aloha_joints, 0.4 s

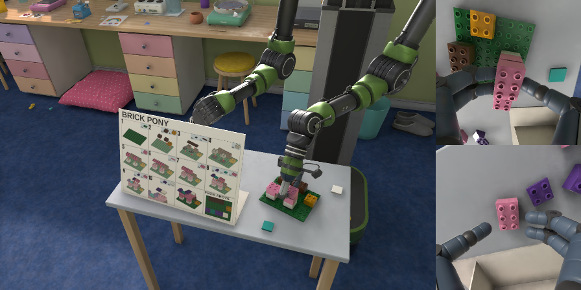R joints 28 2 89 -39 -82 -100, 411 -477 35, 0 0 -100, 27 96 0, 42, tips 0 -30 130, 12 29 130, -12 29 131. L joints -41 21 69 -20 -55 -147, 537 -128 63, 0 1 -100, 97 -25 -1, 29, tips 0 23 128, 12 -22 130, -12 -24 129. Torso joints 643. Base. Camera 1244 -96 848, -72 -26 -65, -30 95 -5
[-0.708, 0.364, 1.199, -0.357, -0.955, -2.573, 0.23, 0.000, 0.023, 0.128, 0.012, -0.022, 0.130, -0.012, -0.024, 0.129, 0.495, 0.040, 1.546, -0.683, -1.439, -1.748, 0.34, 0.000, -0.030, 0.130, 0.012, 0.029, 0.130, -0.012, 0.029, 0.131, 0.643, 0.000, 0.000, 0.000]

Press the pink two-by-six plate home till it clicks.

[-0.706, 0.357, 1.265, -0.331, -1.007, -2.620, 0.22, 0.000, 0.022, 0.127, 0.012, -0.021, 0.130, -0.012, -0.023, 0.129, 0.496, 0.049, 1.458, -0.691, -1.378, -1.700, 0.26, 0.000, -0.025, 0.130, 0.012, 0.024, 0.130, -0.012, 0.024, 0.131, 0.643, 0.000, 0.000, 0.000]
